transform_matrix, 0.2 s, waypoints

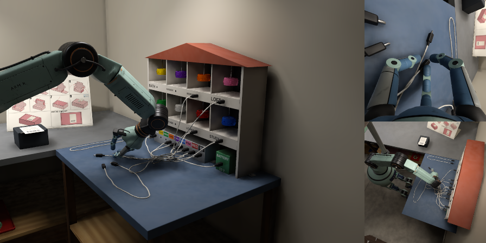R 496 148 26, -35 67 -65, 61 69 39, 20, tips 0 -19 147, 17 10 147, -11 11 144. Base. Camera -17 -975 454, 58 78 -24, 80 -59 1
matrix: -0.712 0.608 -0.352 0.496 0.258 0.692 0.674 0.148 0.653 0.389 -0.650 0.026; gripper: 0.020; thumb: 0.000 -0.019 0.147; index: 0.017 0.010 0.147; middle: -0.011 0.011 0.144
base: 0.000 0.000 0.000

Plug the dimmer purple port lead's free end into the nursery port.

matrix: -0.709 0.610 -0.354 0.496 0.260 0.693 0.672 0.148 0.655 0.385 -0.650 0.022; gripper: 0.030; index: 0.016 0.009 0.147; middle: -0.028 0.013 0.150
